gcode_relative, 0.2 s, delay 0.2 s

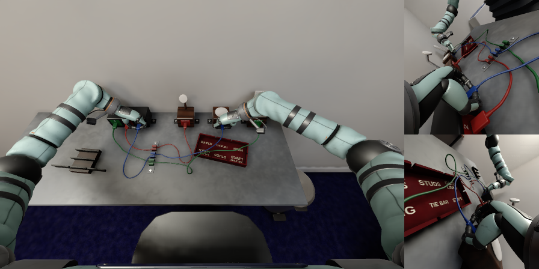R 503 -79 30, 19 19 -96, -8 98 17, 2, tips 16 28 90, 17 48 91, 5 38 52. L 502 256 30, -5 -10 -99, 4 99 -11, 5, tips 17 -26 90, 15 -50 91, 6 -38 53. Base. Head 0 50. Camera 133 0 555, 54 0 -84, 0 -100 0

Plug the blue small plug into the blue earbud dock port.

T1 G91 G1 X1.7 Y0.2 Z-0.4 A0.0 B0.0 C0.0 S0.0
T2 G91 G1 X0.0 Y0.0 Z0.0 A0.0 B0.0 C0.0 S0.0
